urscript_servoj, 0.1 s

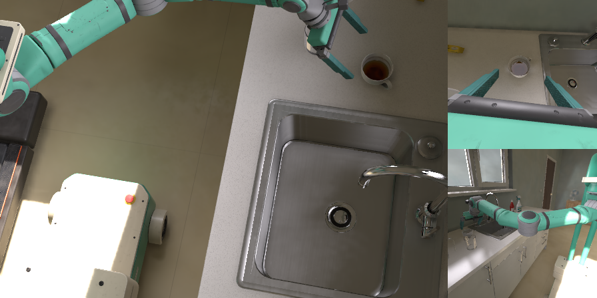R joints 35 83 74 62 102 62 4, 377 -833 1044, -7 -62 -78, -99 14 -2, 128. Camera -446 -751 2585, 31 13 -94, 19 -98 -7
servoj([0.6172, 1.4514, 1.2993, 1.0780, 1.7868, 1.0819, 0.0653])
rq_move(0)

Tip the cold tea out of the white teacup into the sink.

servoj([0.6576, 1.4349, 1.3099, 1.0126, 1.8307, 1.0207, 0.0010])
